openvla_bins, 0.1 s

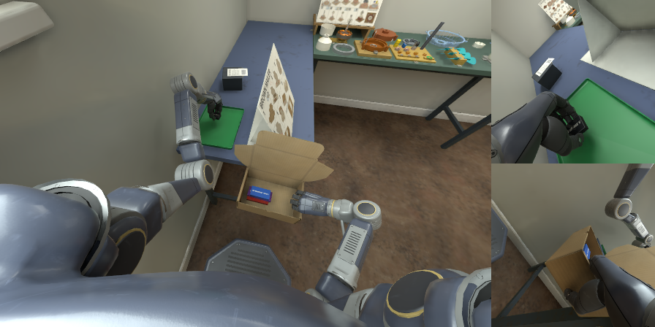R 210 168 666, -18 10 98, -97 -18 -16, 2, tips 19 39 122, 21 57 126, 4 55 127, -13 55 122, -29 56 109. L -137 -227 760, 0 53 85, -42 77 -48, 25, tips 16 -25 124, 21 -65 125, 4 -64 125, -13 -63 121, -28 -62 109. Base. Head 12 57. Camera 1356, 0 -54 -84

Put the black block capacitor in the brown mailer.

128 128 128 128 128 128 0 128 128 128 128 128 128 128 128 128 128 128 128 128 128 128 128 132 124 128 128 128 26 128 128 128 128 128 128 128 128 128 128 128 128 128 128 128 128 128 128 128 128
